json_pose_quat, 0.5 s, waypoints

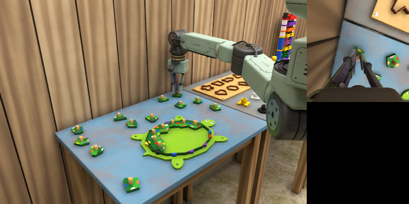R 868 -256 33, 0 0 -100, -94 -34 0, 11. Base. Camera 28 551 497, 72 -56 -41, -63 -78 -3
{"arm": {"position": [0.868, -0.256, 0.033], "rotation": [0.001, 0.817, -0.576, 0.000], "gripper": 0.011}, "base": [0.000, 0.000, 0.000]}

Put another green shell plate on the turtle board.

{"arm": {"position": [0.867, -0.256, 0.044], "rotation": [0.001, 0.816, -0.578, 0.000], "gripper": 0.007}}
